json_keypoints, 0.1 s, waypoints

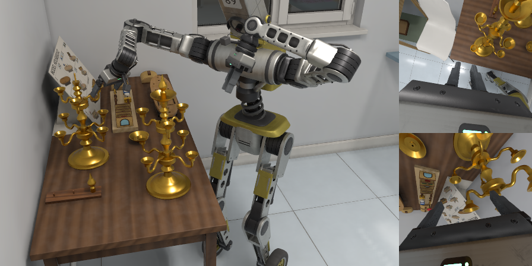R 393 -441 1083, 4 -63 -78, 100 -3 8, 108. L 337 97 1208, 44 -19 -88, -63 -77 -15, 24. Base. Camera 1382 758 1743, -70 -52 -50, -59 81 -1
{"right": {"points": [388.3, -365.4, 1176.2, 329.6, -438.7, 1077.8, 457.2, -443.0, 1088.2]}, "left": {"points": [284.3, 120.1, 1312.8, 323.5, 80.1, 1204.4, 351.0, 113.8, 1210.8]}, "base": [0.0, 0.0, 0.000]}

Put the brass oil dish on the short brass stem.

{"right": {"points": [387.1, -345.9, 1133.1, 323.4, -400.4, 1025.9, 448.0, -425.7, 1041.3]}, "left": {"points": [284.7, 119.6, 1313.0, 323.9, 79.6, 1204.6, 351.3, 113.3, 1211.0]}}
